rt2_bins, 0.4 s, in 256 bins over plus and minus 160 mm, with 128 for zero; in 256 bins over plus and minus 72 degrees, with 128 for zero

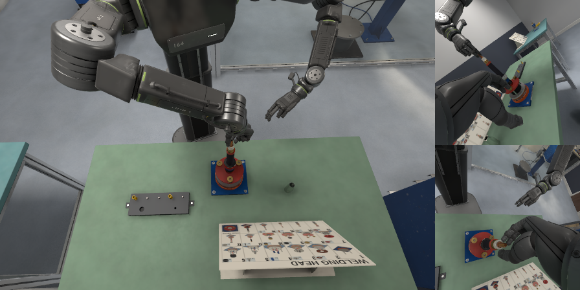R 456 -15 345, 14 -31 -94, -41 85 -34, 16, tips 12 25 105, 20 54 106, 5 55 106, -8 34 55, -18 33 50. L 343 227 201, 10 -37 -93, -24 89 -38, 59, tips 13 -4 104, 20 -75 105, 5 -75 105, -8 -34 56, -18 -33 50. Base. Camera 741 -161 936, -44 15 -89, 37 93 -2

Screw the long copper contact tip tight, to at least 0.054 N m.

0 128 128 143 128 128 128 206 128 128 128 128 128 128 128 128 128 128 128 128 128 128 128 128 128 128 128 128 128 70 128 128 128 128 128 128 128 128 128 128 128 128 128 128 128 128 128 128
